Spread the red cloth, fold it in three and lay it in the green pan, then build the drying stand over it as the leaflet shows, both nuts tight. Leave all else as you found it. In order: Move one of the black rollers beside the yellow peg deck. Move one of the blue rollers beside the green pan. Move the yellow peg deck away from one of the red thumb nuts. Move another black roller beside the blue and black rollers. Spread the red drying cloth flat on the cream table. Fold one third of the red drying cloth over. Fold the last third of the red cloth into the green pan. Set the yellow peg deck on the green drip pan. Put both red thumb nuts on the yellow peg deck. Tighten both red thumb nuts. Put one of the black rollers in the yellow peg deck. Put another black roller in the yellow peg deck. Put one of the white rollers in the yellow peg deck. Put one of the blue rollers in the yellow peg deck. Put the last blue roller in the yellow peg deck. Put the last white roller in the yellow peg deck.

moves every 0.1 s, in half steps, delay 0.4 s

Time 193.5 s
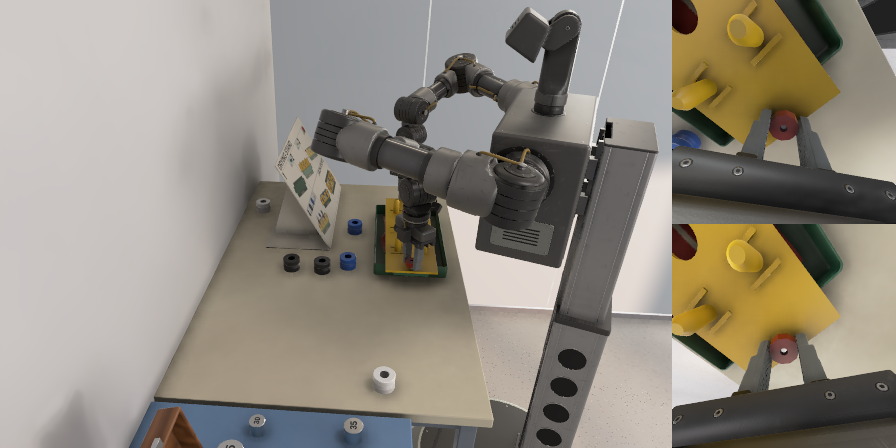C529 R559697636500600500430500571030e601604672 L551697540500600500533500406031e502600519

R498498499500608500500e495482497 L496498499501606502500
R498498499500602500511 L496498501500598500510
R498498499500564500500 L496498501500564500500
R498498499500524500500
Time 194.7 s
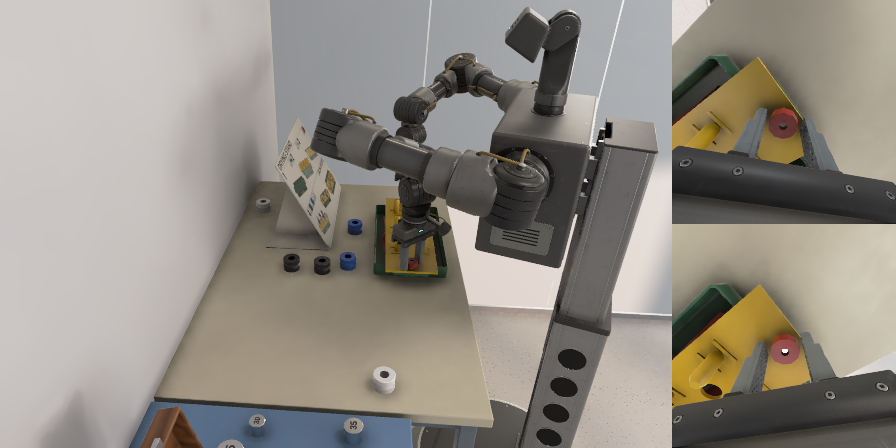C529 R559697636500600500546500589041e601604672 L550697540500600500422500438041e502599518

R500500500500392500500 L500500500501392502500
R500500500500392500500e498494499 L502500499500392500500
R500498500500394500500 L500500500502394499500
R499498498500394500500 L500500500502392499500e502496501
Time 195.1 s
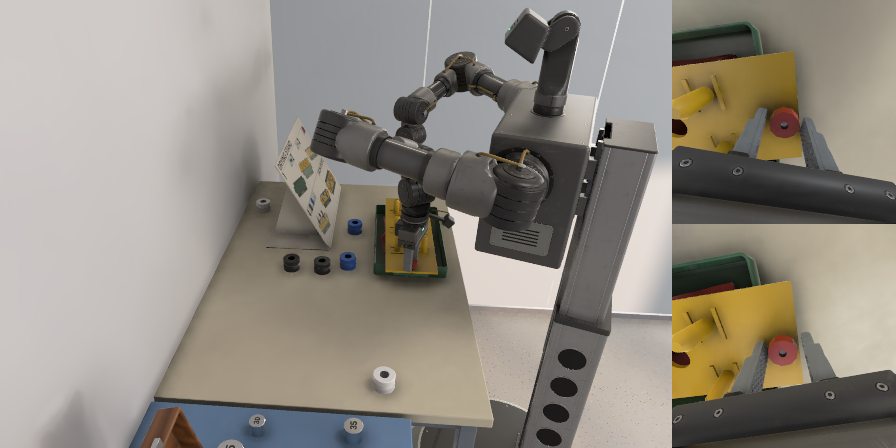C529 R559698636500600500481500598041e600602671 L550698540499600500477500403041e502600518

R499500498500392500500 L500500500500390500500
R500500500500392500500e498492499 L500498500500392500500
R501500502500392500500 L500500500500392500500
R500500500500392500500e498488499 L500500500500392500500
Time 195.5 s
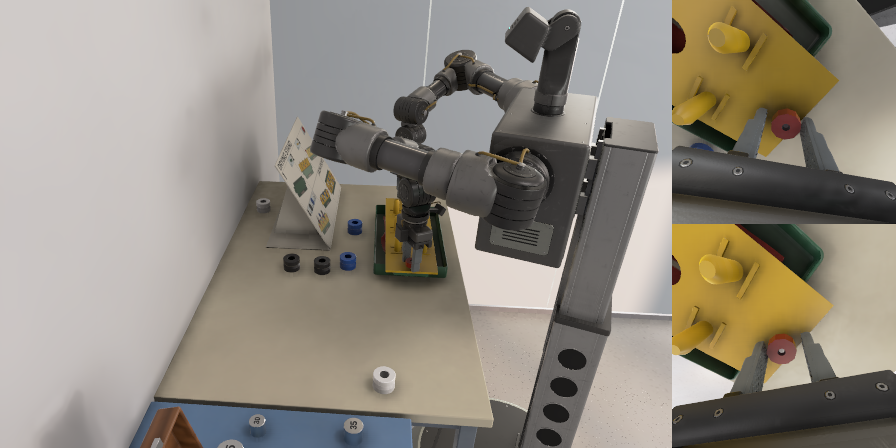C529 R559697636500600500413500549041e600601671 L550698540500600500561500421041e502600518

R499500498500392500500 L500500500500392500500
R499498498501392502500 L501500498501392502500
R502500499501394502500e500492500 L501500498501392502500e503498503
R502500501500392500500 L500500500502392499500
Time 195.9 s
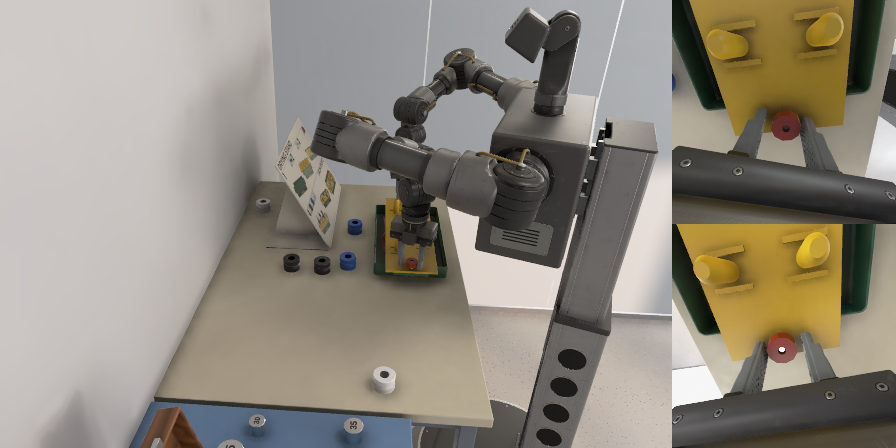C529 R559698636501600500404500473041e599600671 L550698541500600500599500487041e502600518

R500500500500394500500 L501500502502394499500
R498500499500394500500 L500500500500394500500
R498498499500392500500e494490495 L500500500500392500500
R500498500500392500500 L500500500500390500500e500496500
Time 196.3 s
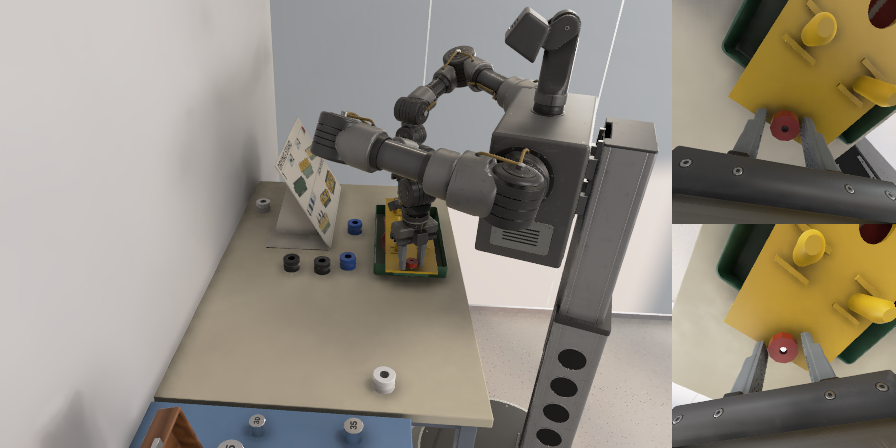C529 R559698636500600500451500413041e599598670 L550698540500600500580500560041e502601518

R502500499500392500500e500502500 L499498498500392500500
R502500499498392501500 L499498498500392500500
R501500502498394501500 L500500500500392500500
R500500500500392500500 L501500502500392500500
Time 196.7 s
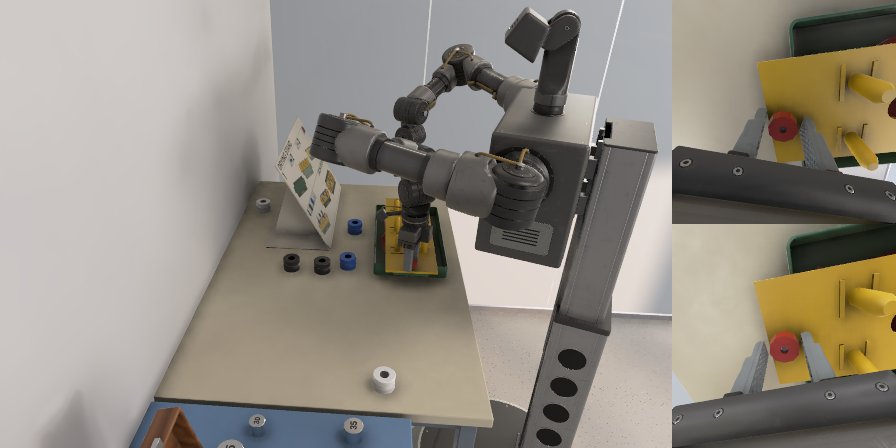C529 R559698636500600500517500401041e598596670 L550698540500600500523500597041e501601518

R500500500500392500500 L500500500500392500500
R499500498500392500500 L499500498500392500500e502500501
R500500500500394500500 L499500498500392500500
R500498500501398502500 L502500499500398500500
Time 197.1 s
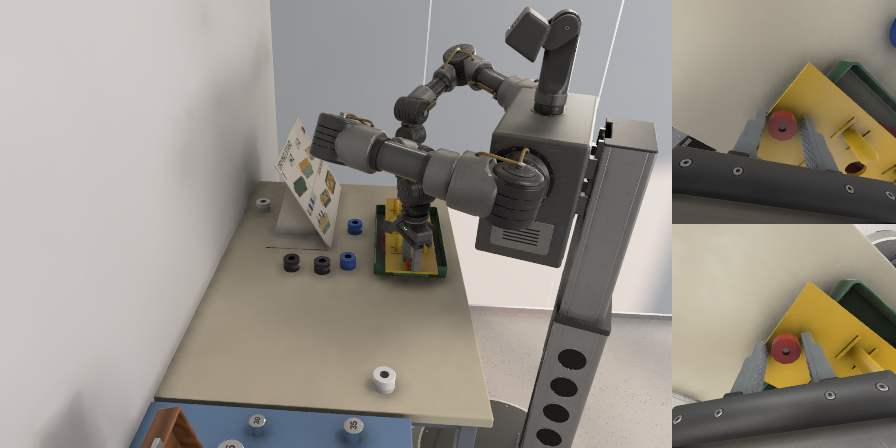C529 R559698636500600500581500441041e599597670 L550697541500600500449500586041e501601518

R500498500500436500500 L502500499500436500500
R500500500500476500500 L500500500500476500500
hold
R500500500500500500460 L500500500500500500460
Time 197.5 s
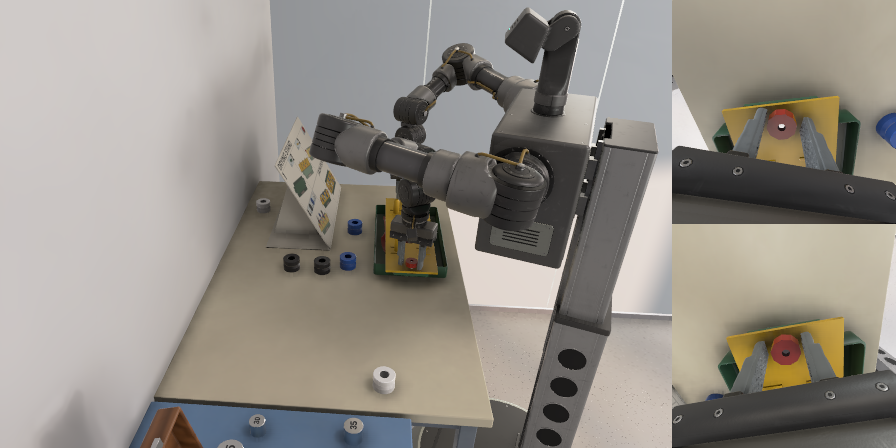C529 R559697636500600500598500520041e598596670 L550698540500600500402500519041e501602518

hold
hold
hold
hold
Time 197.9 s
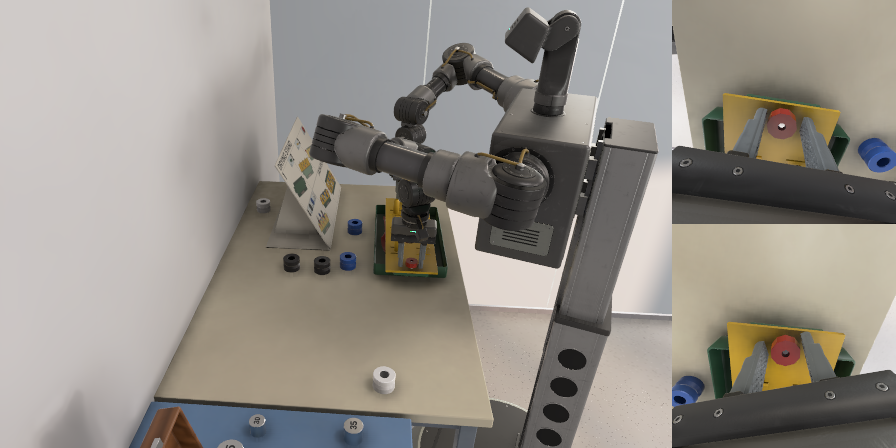C529 R559698636500600500597500525041e598596670 L550698540500600500401500514041e501602518

hold
R498500499500544500500 L496500499500544500500
R498500499500588500500e502502501 L496500499500588500500e503492503
R498500499500606500500 L496500499501608502500
R498500499500606500500 L496500501500608500500
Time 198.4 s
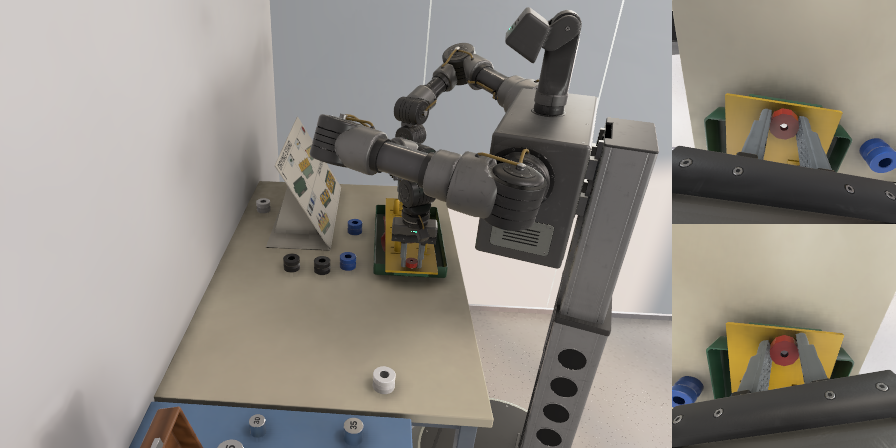C529 R559698636500600500597500525030e598596670 L551698540500600500401500515030e501602518

R496498499500608500500 L496500501500608500500
R496498499500610500500e502504501 L496500501501610502500
R496498499500610500500 L496500501501610502500
R496498499500608500500 L496498501500610500500
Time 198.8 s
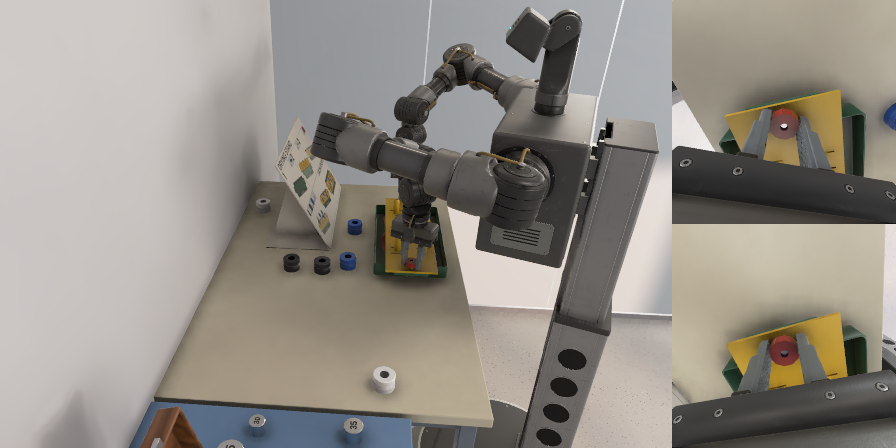C529 R559698636501600500594499467030e599598670 L551698540500600500426500567030e501601518

R494498500500610500500e500504500 L496498501500610500500e502492501
R494498502500610500500 L496498501500610500500
R496498501500610500500 L496498501500610500500
R496498501500608500500 L496498501501608502500
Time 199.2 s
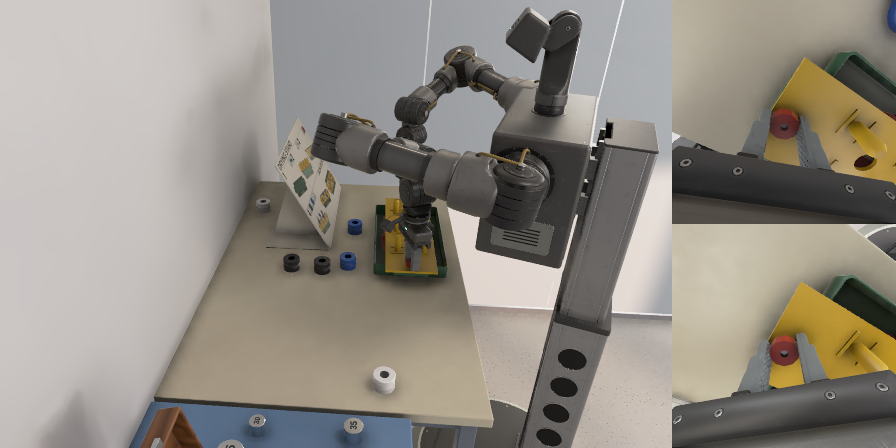C529 R559698636500600500535500406030e600599671 L551698540500600500505500600030e501602518

R497498503500608500500e502502501 L496498501501610502500
R497498503500608500500 L496498501500608500500
R497498503500610500500 L496498501500608500500e505490503
R497498505500610500500 L497498503501610502500
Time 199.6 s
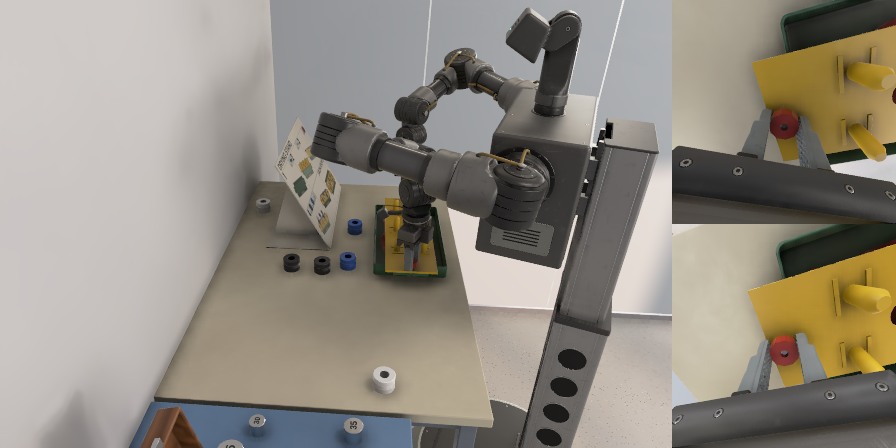C529 R559698636500600499468500405030e600601671 L551698540500600500567500574030e502601518

R499498504500608500500e499502498 L497498503501610502500
R499498504499608498500 L499498502500608500500
R499498504499610498500 L499498502500608500500
R501498504499610498500 L499498502501610502500
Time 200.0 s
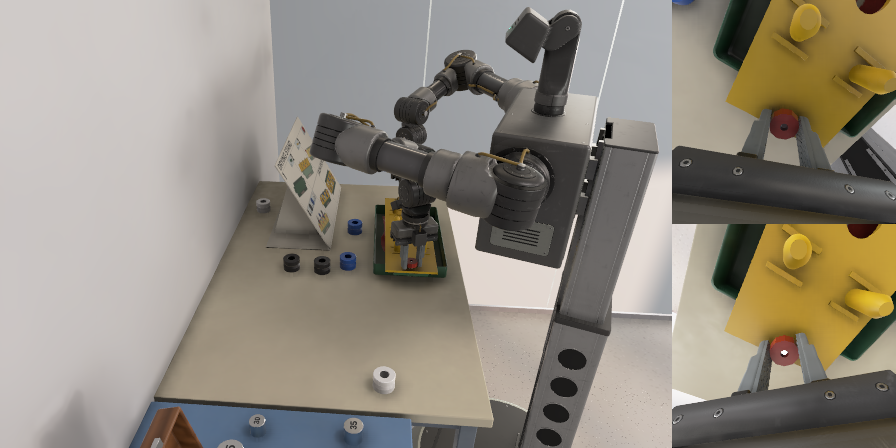C529 R559698635500600499407500464030e600602671 L551698540500600500600500495030e502600518

R502498506499608498500e499500498 L499498502501608502500
R502498506499608498500 L498498501500608500500
R503498503499608498500 L500498500500608500500e502492501
R503498503499608498500 L500498500499606502500
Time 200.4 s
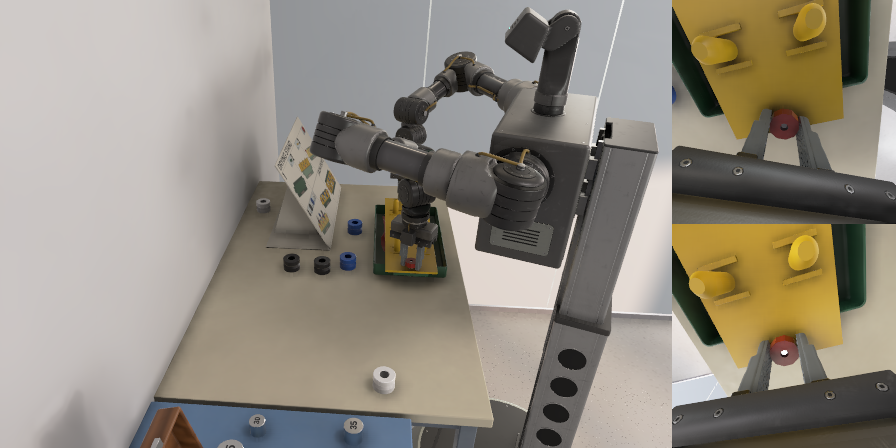C529 R558698635499600499405500532030e601604672 L551698540500600500574500433030e502601518

R505498503499608498500 L500498500501608502500
R505498503499610498500 L500498500500610500500
R504498501499610498500e503502503 L500498500498610501500e501494502
R504498501498602499511 L500498500500602500511
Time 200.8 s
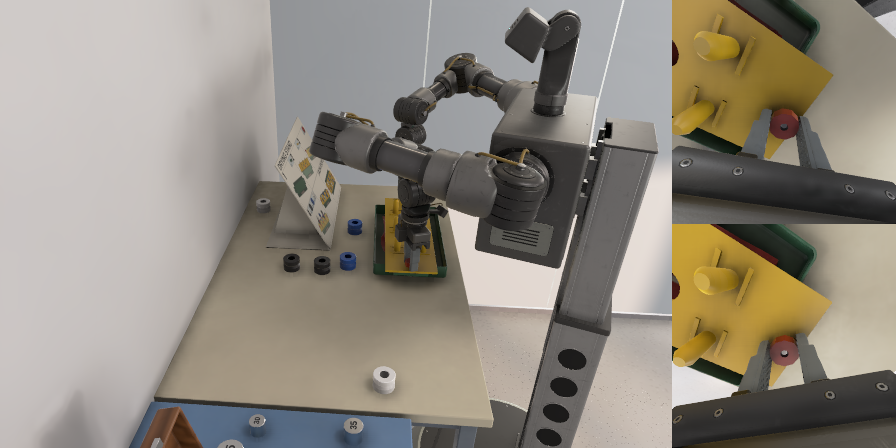C529 R558698636499600500454500589030e601604672 L550698540500600500505500400030e502600518

R504498501498564499500 L499498498500562500500
L499498498500526500500
hold
R501498498500494500500 L500498500500492500500
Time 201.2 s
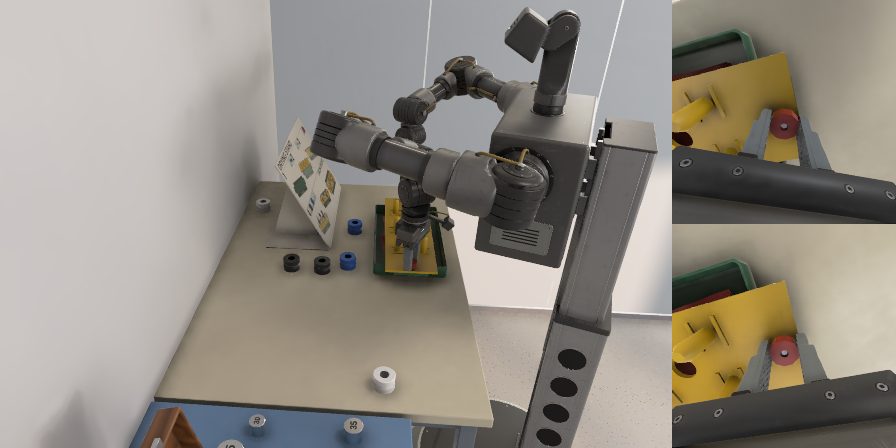C529 R558698636500600500530500596030e601606672 L550698540500600500433500425030e502600518

R499500498500458500500 L500500500500456500500
R500500500500418500500e498490499 L500500500500416500500
R500500500500398500500 L502500499500396500500
R500498500500392500500 L500500500500392500500e506496505
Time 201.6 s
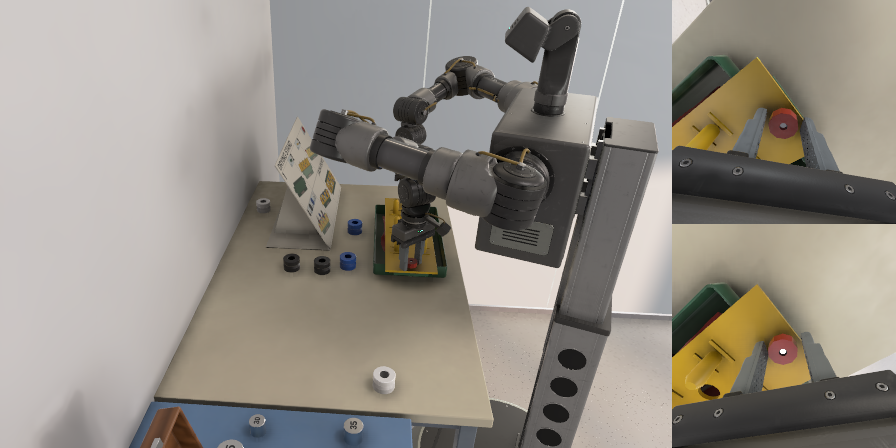C529 R559698636500600500546500589041e601606672 L550698540500600500421500438041e502600518

R502500499500392500500 L500500500500392500500
R500500500500392500500 L500498500500394500500
R500500500500392500500 L502500499500392500500
R500500500500394500500e498490499 L499500498500392500500
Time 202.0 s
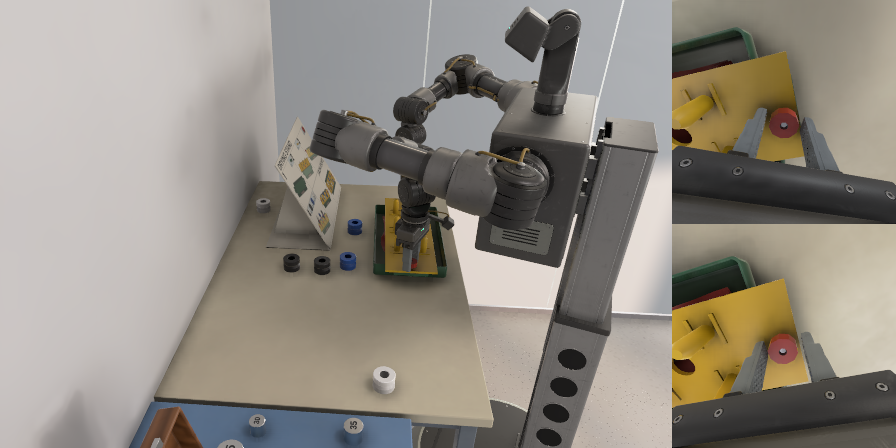C529 R559698636500600500491500600041e601605672 L551698540500600500468500405041e502600518

R500498500500394500500 L500500500501392502500
R500498500500392500500 L500498500501392502500
R499500498500392500500 L502498499502392499500e499496498
R500500500501394502500e500490500 L500500500502392499500
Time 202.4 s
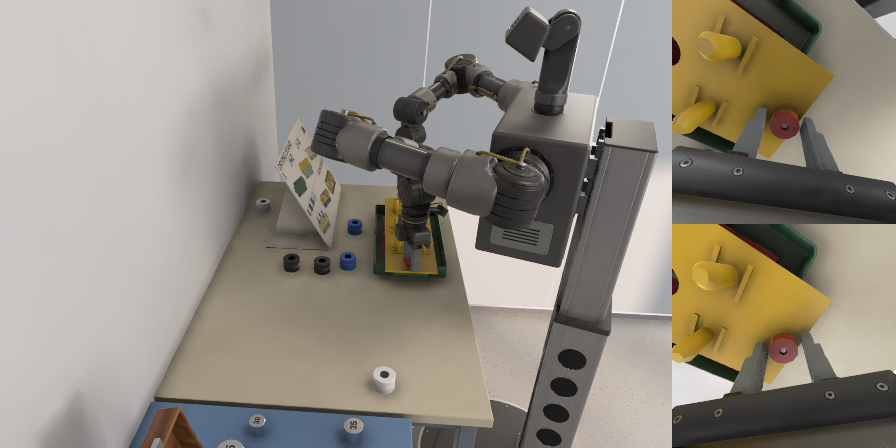C529 R559698636500600499418501557041e601604672 L550698540500600500552500415041e502600518

R500498500501392502500 L500500500500392500500
R500498500500392500500 L500500500500394500500
R502500499500392500500 L500500500500392500500
R500500500500394500500e498490499 L500500500500392500500
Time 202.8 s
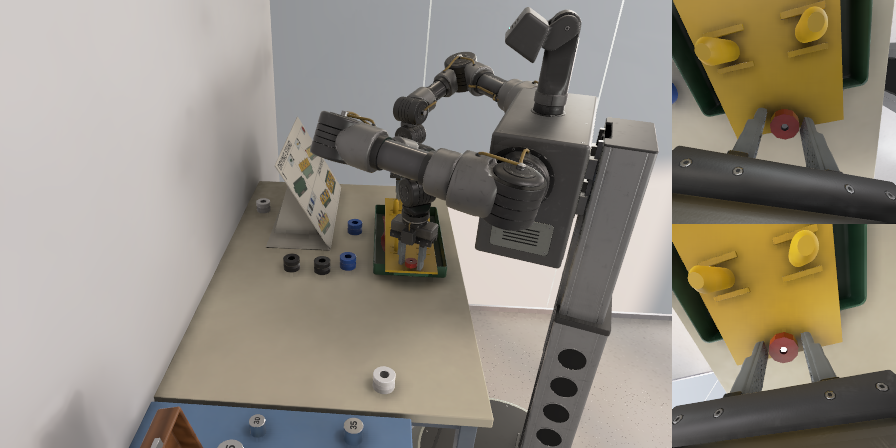C529 R559698636500600500402500482041e600602671 L550698540500600500597500477041e502600518

R500500500500394500500 L500500500500392500500
R499500498500392500500 L499500498501392502500e501498502
R502500499500394500500 L499500498501394502500
R500498500500394500500e500490500 L502500499500394500500
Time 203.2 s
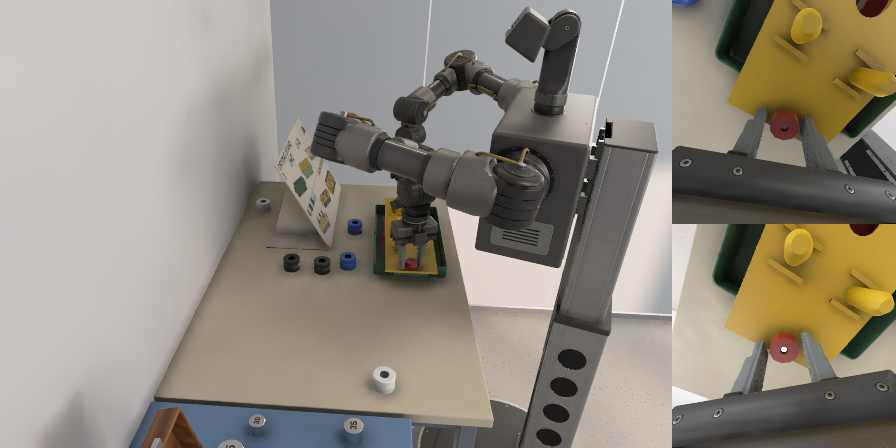C529 R559697636500600500435500424041e600601671 L550698540500600500590500544041e501601518

R500498500500392500500 L500498500500392500500
R499500498500392500500 L500500500500392500500e498496499
R499500498498392501500e497490497 L500500500500390500500
R500500500498392501500 L500500500500392500500
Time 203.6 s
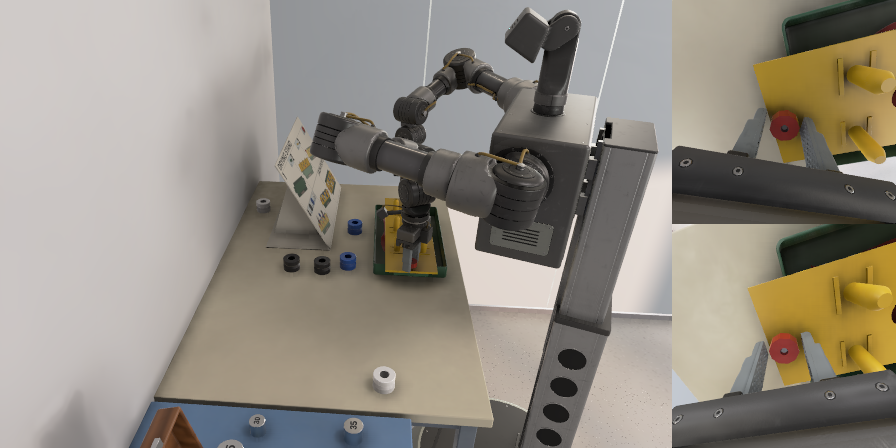C529 R559698636500600500507500400041e599600671 L550698540499600500533500594041e502601518

R500498500500392500500 L500500500500392500500
R502500499500392500500 L500500500500392500500
R500500500500392500500e498492499 L499500498501392502500
R500500500500400500500 L499500498501398502500
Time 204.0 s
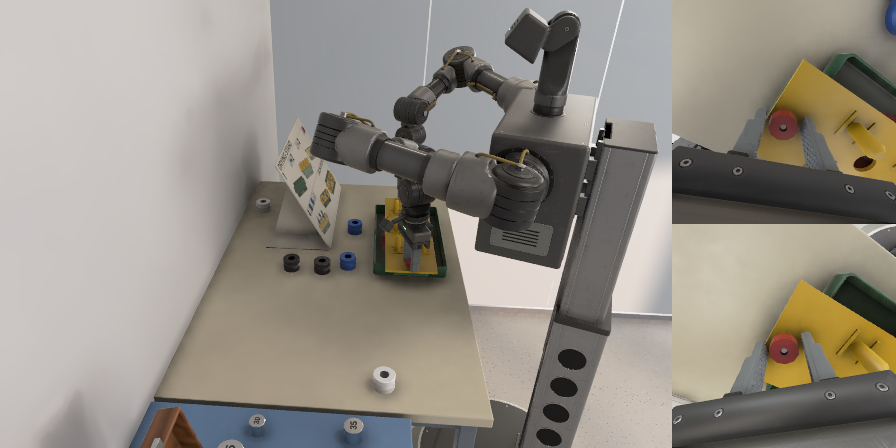C529 R559697636500600499581499442041e599598670 L550698540500600500448500585041e502601518

R500500500501436502500 L502500499500434500500
R500500500500476500500
hold
R500498500500500500460 L500500500502500499460
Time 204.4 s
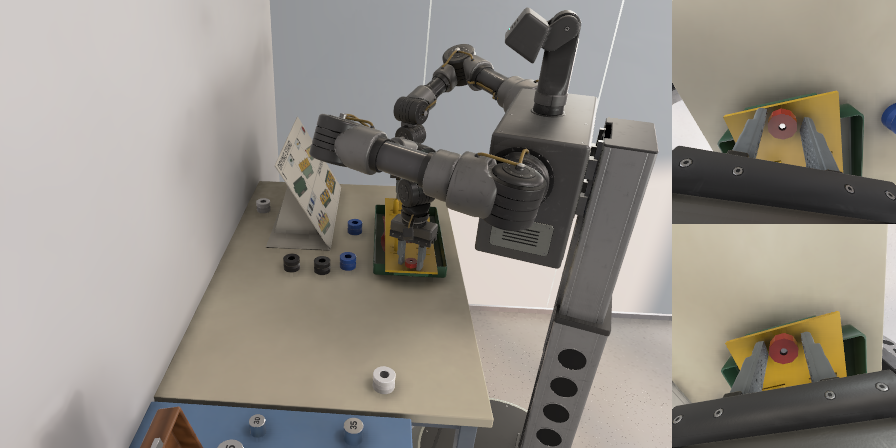C529 R559698636501600500600499506041e598596670 L550698540499600500406499534041e501602518

hold
hold
hold
R500500500
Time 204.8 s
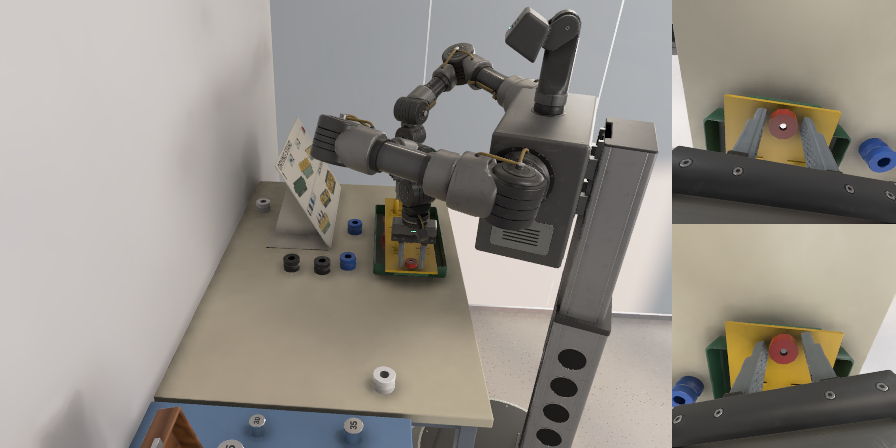C529 R559698636501600500597499525041e598596670 L550698540499600500401499515041e501602518

hold
hold
hold
R500500500500544500500 L498498501498544501500e501490502
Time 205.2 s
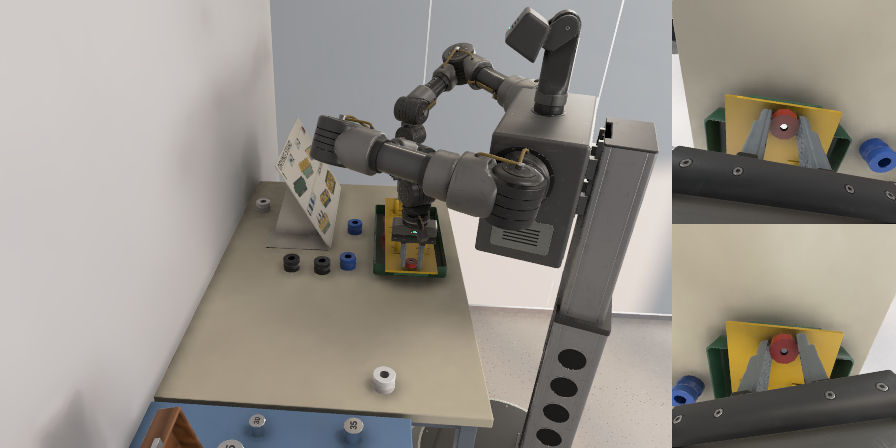C529 R559697636500600500597500525031e598596670 L551698540500600500401500514030e501602518

R500500500500588500500 L498498501498588501500
R500500500500606500500e500504500 L498498501500608500500
R500500500500606500500 L498498501500608500500
R500500500500606500500 L498498501501608502500
R500500500500608500500 L498498501501608502500e503494503
R500500500500606500500 L498498501500608500500
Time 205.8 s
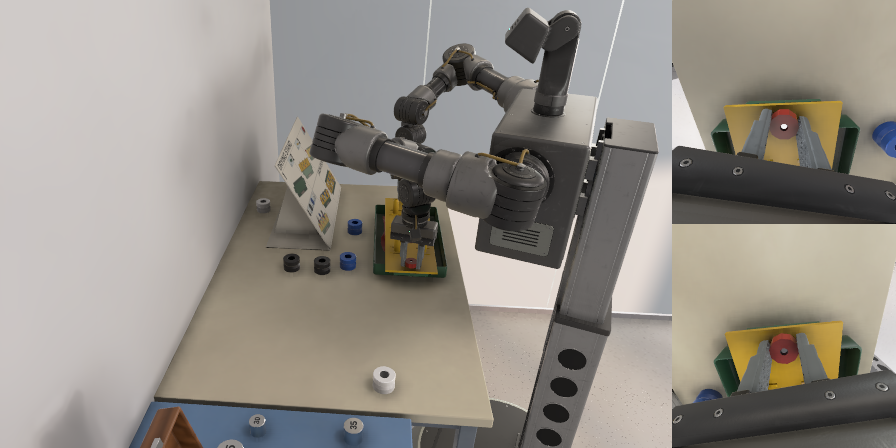C529 R559697636500600500599500485031e599597670 L551698540500600500415500552030e501602518

R500500500500608500500e500502500 L498498501500610500500
R500500500500608500500 L498498501501608502500
R498500501500608500500 L498498501501608502500
R498500501500608500500 L498498501498608501500e501492502
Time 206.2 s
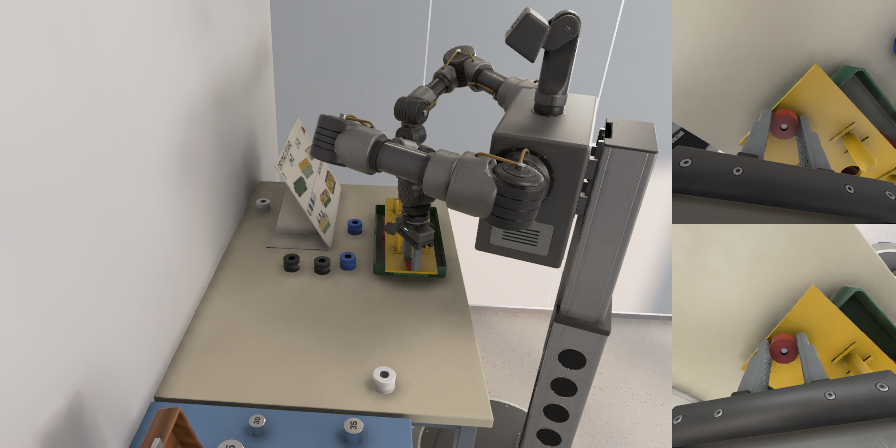C529 R559697636500600500560500420031e599599671 L551698540500600500476500597030e501602518

R498500501500608500500 L498498501500608500500
R498500501500608500500e500502500 L498498501501608502500
R499500502500608500500 L498498501501608502500
R499500502500608500500 L498498501500610500500e502492501
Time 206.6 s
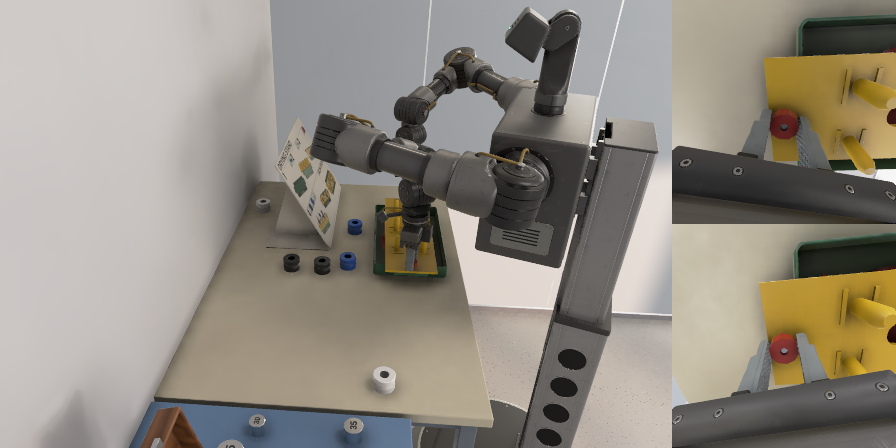C529 R559697636500600500487500401031e600600671 L551698540500600500552500586030e501601518

R499500502500608500500 L498498501498608501500
R499500502500608500500 L498498501501608502500
R501500502500608500500e502502501 L498498501500608500500
R501500502500608500500 L498498501498610501500
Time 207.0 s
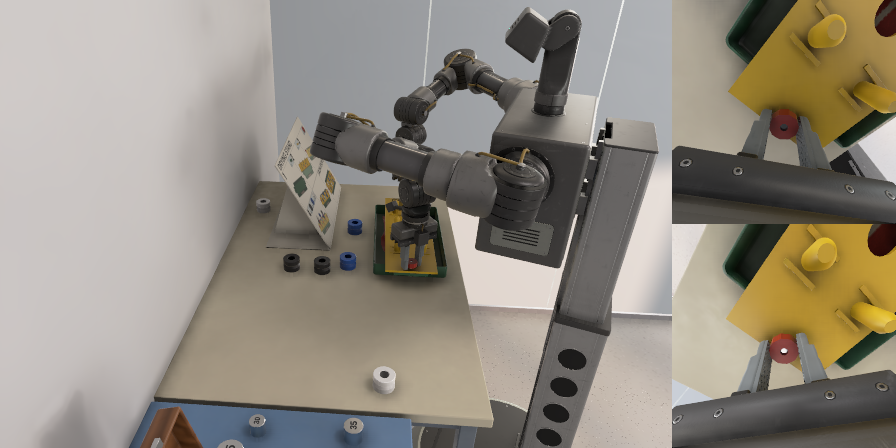C529 R559698636500600500421500439031e600602671 L551698540500600500597500524030e502601518

R501500502500608500500 L498498501501608502500
R501500502500608500500 L498498501500608500500e505492503
R501500502500608500500 L498498501500610500500
R501500502500608500500e502502501 L498498501500610500500
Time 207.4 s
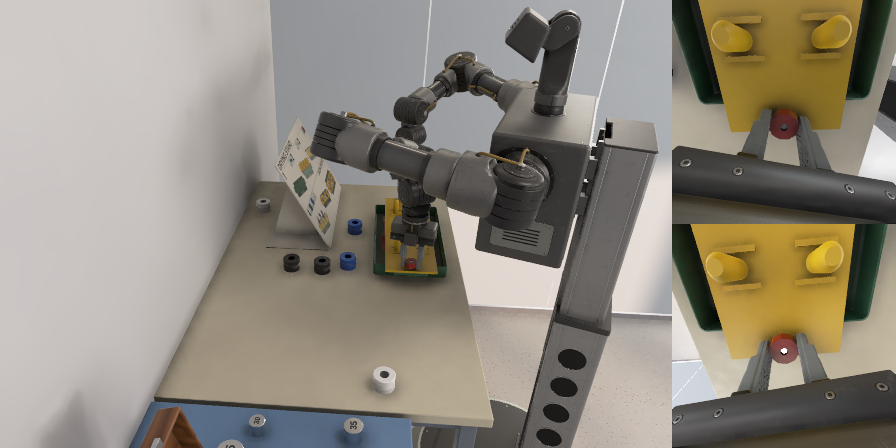C529 R559698636500600500401500513031e600603671 L551698540500600500586500449030e502601518

R501498502500608500500 L498498501500608500500
R501498502500606500500 L498498501500606500500
R501498502500608500500 L498496501500610500500
R501498502500608500500e502502501 L498496501501608502500
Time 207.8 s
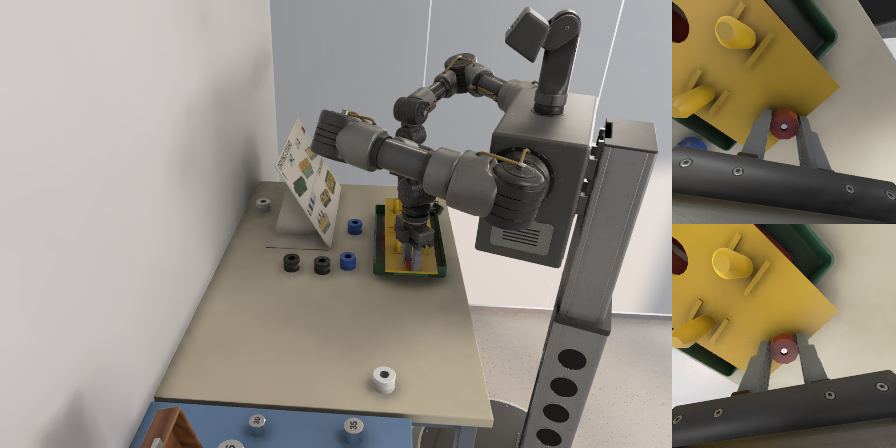C529 R559698636500600500439500579031e601604672 L551698540500600500524500403030e502600518

R500498500500600500511 L500496500500600500511
R500498500500564500500 L500496500500564500500
hold
L500496500501504502500
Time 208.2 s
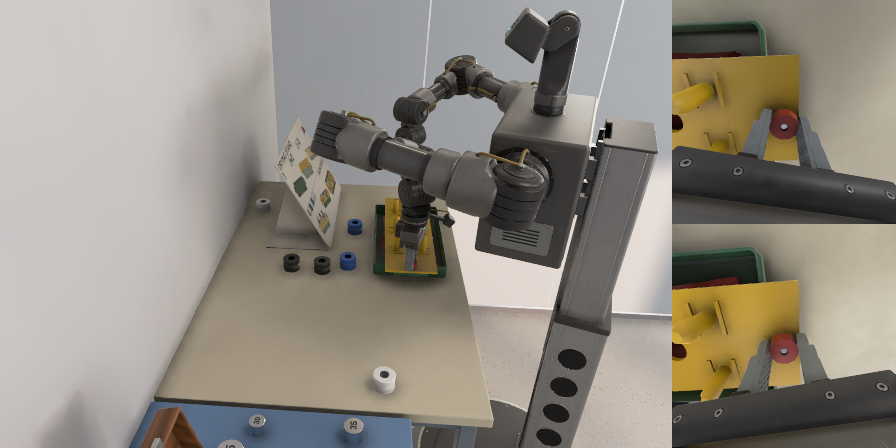C529 R559698636500600500512500599031e601606672 L550698540500600500448500414030e502600518

R502500499498492501500 L499500498500494500500
R502500499500456500500 L499502498500456500500e506496505
R500500500500418500500 L500500500500416500500
R498500501500398500500 L502500499500396500500
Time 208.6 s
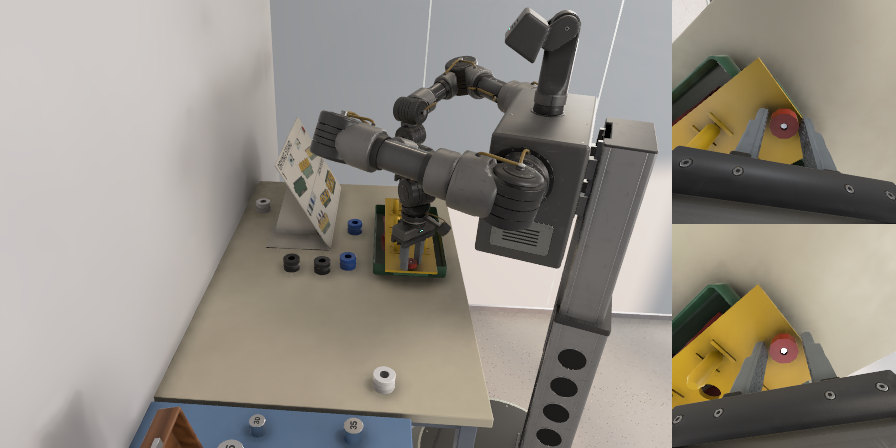C529 R559697636500600500548500588042e601606672 L550697541500600500420500440041e502600518

R500500500500394500500e498490499 L502500499500394500500
R500500500500392500500 L500500500500392500500
R499498498500392500500 L500498500502392499500
R499498498500392500500 L499500498502392499500e499496498
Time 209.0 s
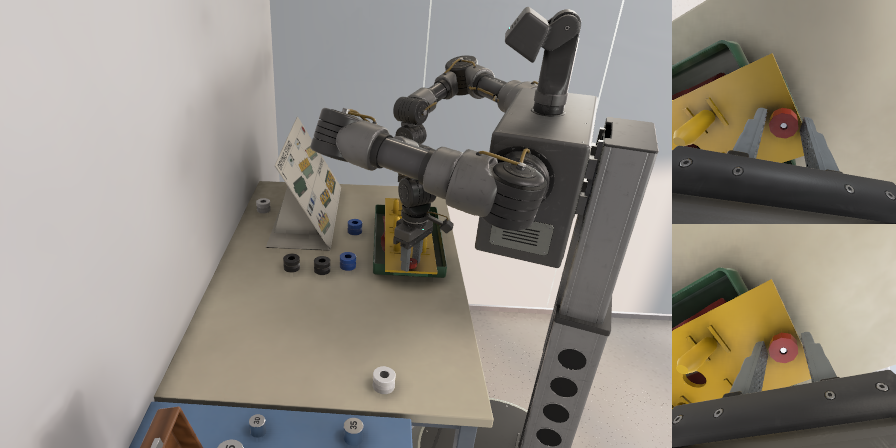C529 R559698636500600500511500599042e601606672 L550697540499600500450500414041e502600519

R500500500500392500500 L500500500500392500500
R500500500500394500500e495490497 L500500500500394500500
R502500499501392502500 L502500499500392500500
R500498500501392502500 L500500500500392500500
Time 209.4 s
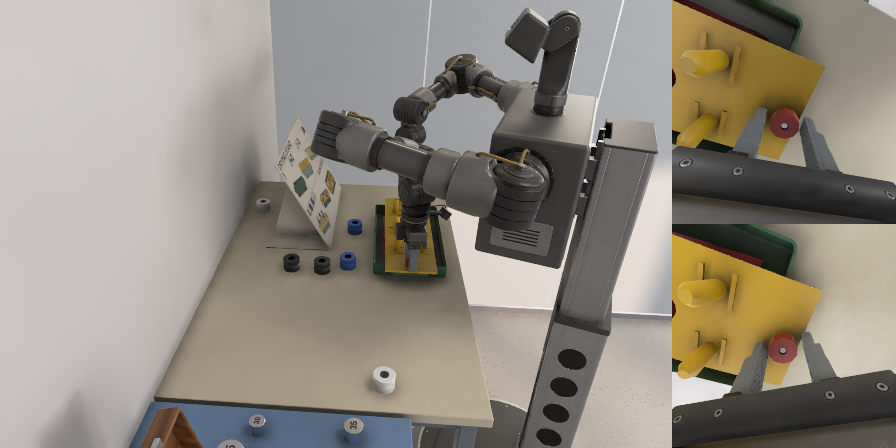C529 R559697636500600500430501571042e601604672 L550698540500600500535500406041e502600518

R500500500500394500500 L500500500500392500500
R500500500500392500500e498490499 L500500500501392502500
R500500500500394500500 L500500500501394502500
R500498500500394500500 L500498500500392500500
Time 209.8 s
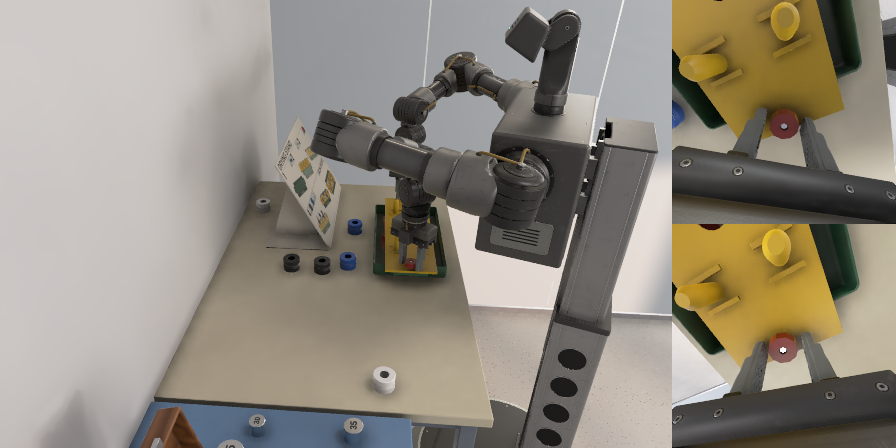C529 R559698636500600500401500511042e601603671 L550698540500600500586500449041e502600518

R502500499500392500500 L500498500502392499500e499496498
R499500498500392500500 L499500498500392500500
R499500498500392500500e495486497 L499500498500392500500
R500500500500392500500 L500500500500392500500
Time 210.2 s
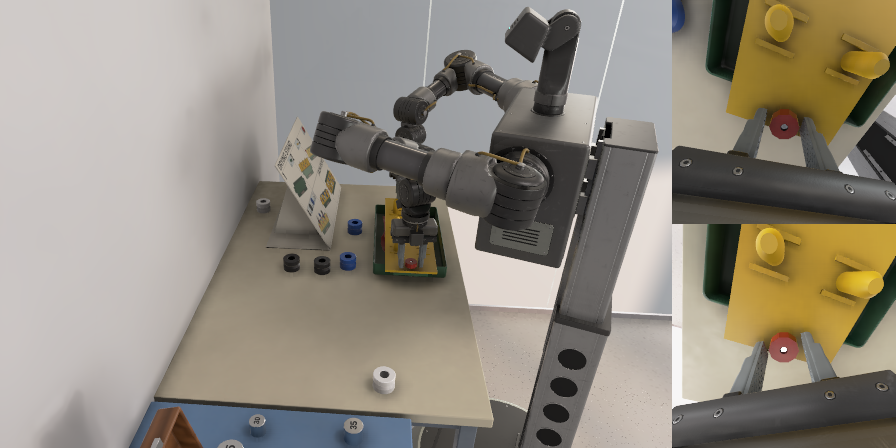C529 R559698636500600500421500439042e600601671 L550698540499600500597501525041e502601518

R500498500500394500500 L500500500501392502500
R500498500498394501500 L502500499500392500500
R502500499498392501500 L502500499500392500500e500500500
R502500499500392500500e500490500 L500500500500392500500
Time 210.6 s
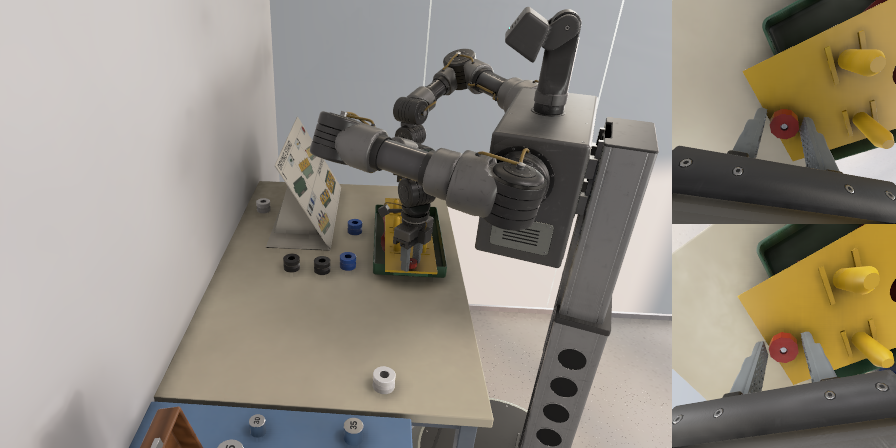C529 R559698636500600500488500401042e599599670 L550698540500600500551500586041e501601518

R500500500500392500500 L500500500500392500500
R498498501501392502500 L499498498500392500500
R499500498500392500500e495490497 L499500498500392500500
R500500500500394500500 L500500500500394500500
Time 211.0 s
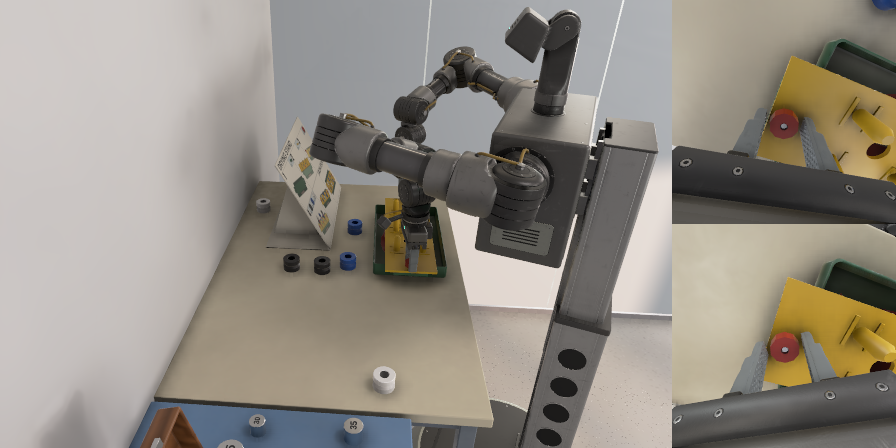C529 R559698636500600500568499427042e599599670 L551698540500600500466500594041e502601518

R500500500500400500500 L500500500500400500500e502498501
R502500499500436500500 L500500500500434500500
R500498500500474500500 L500500500500474500500
R500498500
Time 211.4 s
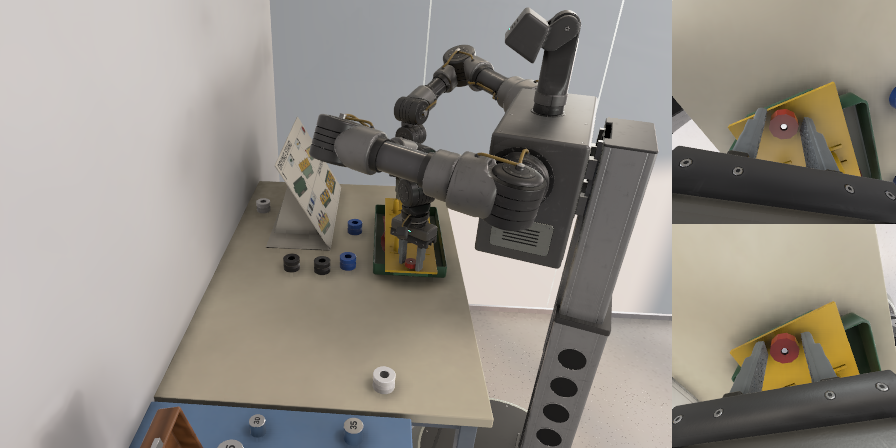C529 R559697636500600500599500486042e598597670 L550697540500600500414500551041e501602518

R500500500500500500460 L500500500500500500460
hold
hold
hold
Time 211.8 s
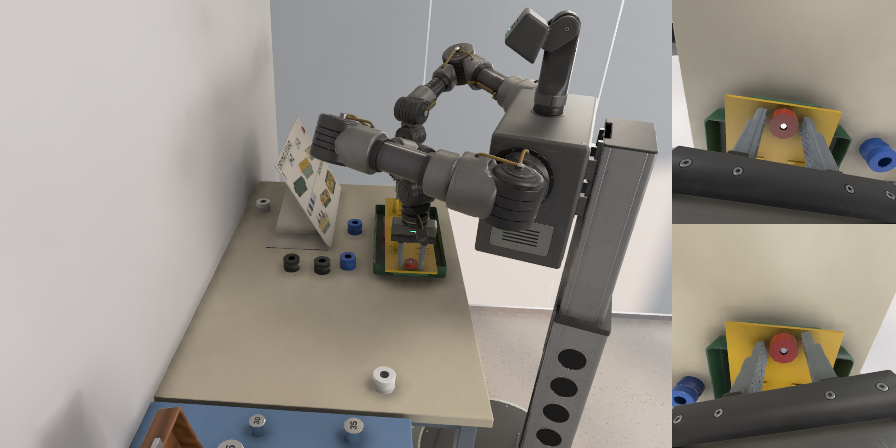C529 R559697636500600500597500525042e598596670 L550698540500600500401500515041e501602518

hold
hold
hold
hold
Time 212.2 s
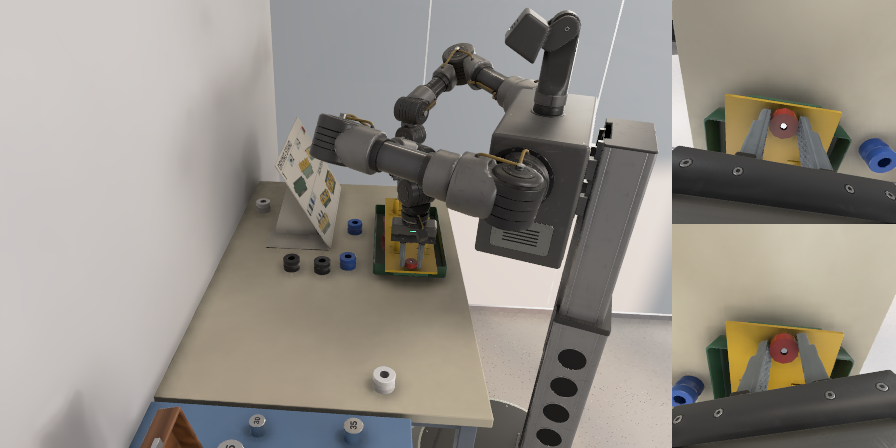C529 R559698636500600500597500525031e598597670 L551698540500600500401500515030e501602518

R500500500500544500500 L500500500501544502500
R500500500500588500500e500502500 L500500500501588502500
R500500500500608500500 L500500500500608500500
R500500500500608500500 L500500500500608500500
R500500500500606500500 L500500500500608500500e503494503
R500500500500608500500 L500498500500608500500
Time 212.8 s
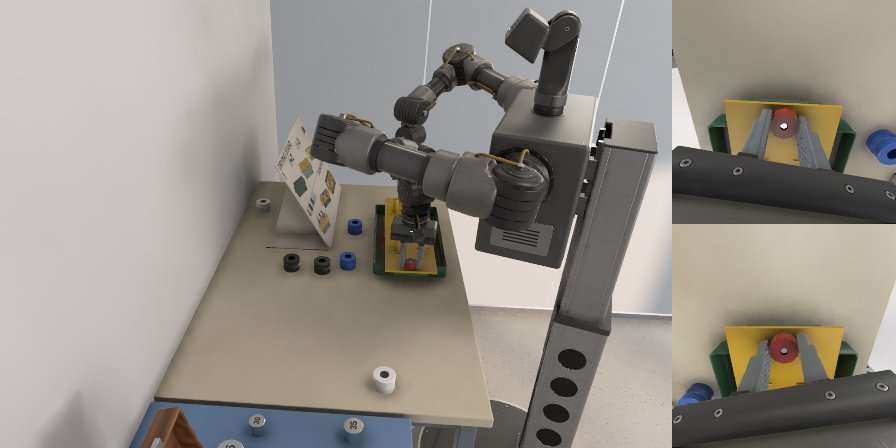C529 R559698636500600500599500485031e598597670 L551698540500600500415500552030e501602518

R500500500500608500500e500502500 L500498500500608500500
R500500500500608500500 L500498500500608500500
R498500501500606500500 L500498500500608500500
R498498501500606500500 L500498500500608500500
